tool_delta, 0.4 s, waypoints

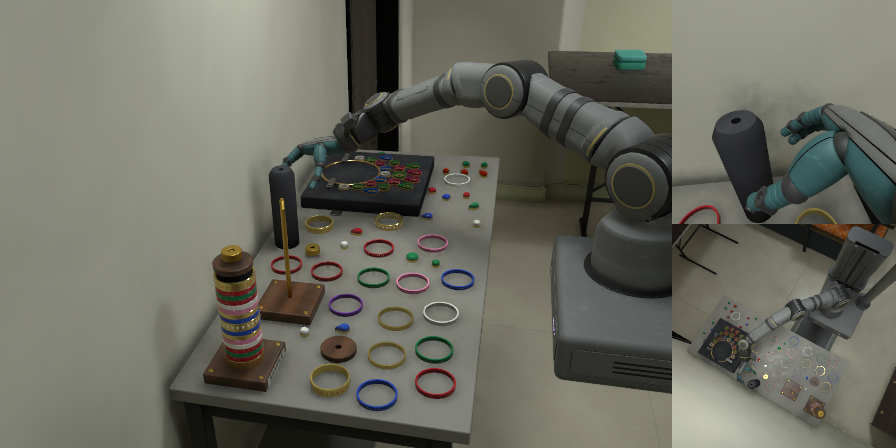R -101 583 1262, -46 67 -58, -79 0 62, 70, tips 13 -2 105, 18 81 105, 3 80 105. Base. Camera 709, -2 48 88, 100 4 0

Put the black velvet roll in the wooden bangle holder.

R513500534500500500490t500506500i500494500m500494500 B500500500
